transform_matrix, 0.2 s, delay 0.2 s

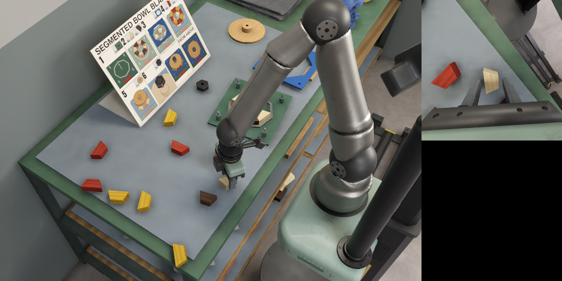R 332 123 45, 0 0 -100, -81 59 0, 44. Camera -18 739 1162, 34 -50 -80, -84 -55 -1
matrix: -0.588 -0.809 -0.002 0.332 -0.809 0.588 0.004 0.123 -0.002 0.004 -1.000 0.045; gripper: 0.044

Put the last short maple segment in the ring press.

matrix: -0.588 -0.809 -0.001 0.332 -0.809 0.588 0.003 0.123 -0.002 0.003 -1.000 0.035
